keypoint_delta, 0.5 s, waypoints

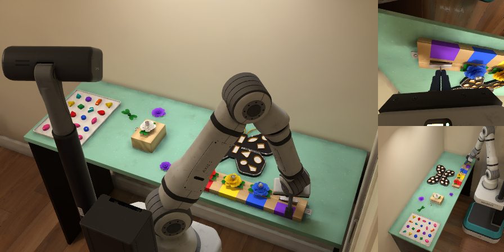R 272 1208 1009, 9 87 48, -99 1 17, 3. Base. Camera 1267, -4 66 75, 100 5 0

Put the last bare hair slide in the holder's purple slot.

R498502501494502499503502498 B500500500
